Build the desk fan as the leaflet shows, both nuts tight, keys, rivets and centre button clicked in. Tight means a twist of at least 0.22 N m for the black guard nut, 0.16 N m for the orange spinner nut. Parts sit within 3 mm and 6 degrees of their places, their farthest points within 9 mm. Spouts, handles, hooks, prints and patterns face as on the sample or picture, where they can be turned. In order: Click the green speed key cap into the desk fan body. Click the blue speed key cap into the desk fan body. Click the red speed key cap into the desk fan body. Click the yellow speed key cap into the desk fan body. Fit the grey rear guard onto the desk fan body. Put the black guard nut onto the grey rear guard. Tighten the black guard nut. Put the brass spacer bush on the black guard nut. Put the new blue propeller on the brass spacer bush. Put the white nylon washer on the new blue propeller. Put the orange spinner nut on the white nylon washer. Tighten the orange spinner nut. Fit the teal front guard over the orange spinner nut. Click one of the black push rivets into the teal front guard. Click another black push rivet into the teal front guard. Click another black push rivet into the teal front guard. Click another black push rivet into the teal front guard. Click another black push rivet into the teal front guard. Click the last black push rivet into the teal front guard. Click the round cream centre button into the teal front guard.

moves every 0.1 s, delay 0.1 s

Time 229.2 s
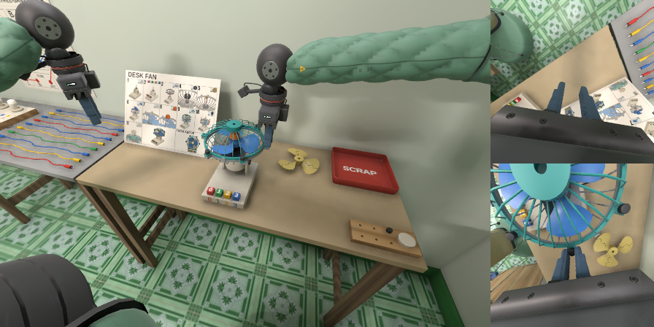C540 R516587375500600500528500596021e628513318 L395569377500600500453500588028e316566295

hold
R500496498
R502490498
R506484496
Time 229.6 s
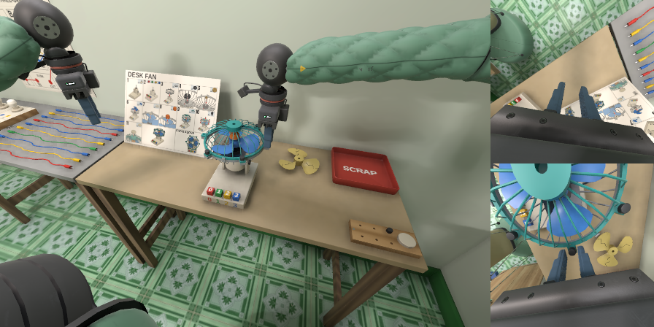C540 R516587375500600500528500596022e628513317 L395569377500600500453500588028e315566294

R517484488
R529489479500501500500
R541498473500502500500e533501475
R549505468e540505469
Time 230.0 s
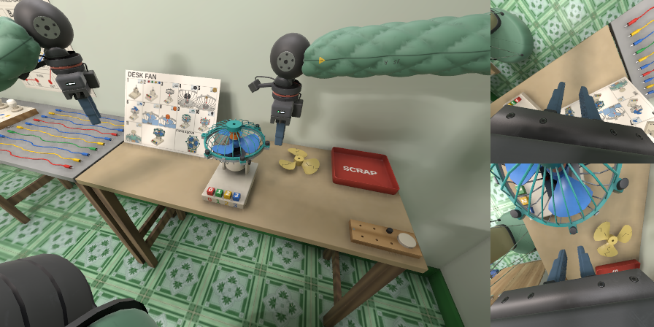C540 R526582368500600500529500596022e635511311 L395569377500600500453500588028e316566294

R550510467500501500500e541510467
R549514467500502500500e539512465
R548516468e537514464
R549518467499502500500e537516461
